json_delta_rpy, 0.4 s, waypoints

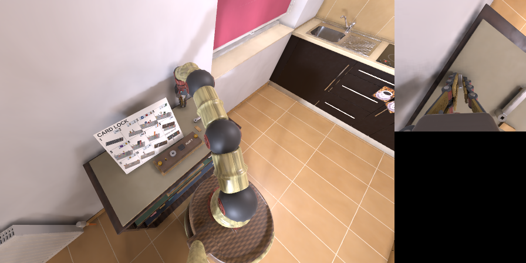R 789 -141 44, 0 1 -100, -65 -76 -1, 11. Base. Camera 43 156 905, 47 -26 -84, -49 -87 0

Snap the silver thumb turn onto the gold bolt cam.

{"arm": {"position": {"x": -3.4, "y": 1.4, "z": 17.5}, "rotation": {"roll": 0.0, "pitch": 0.1, "yaw": 1.0}, "grip": 0.00}}
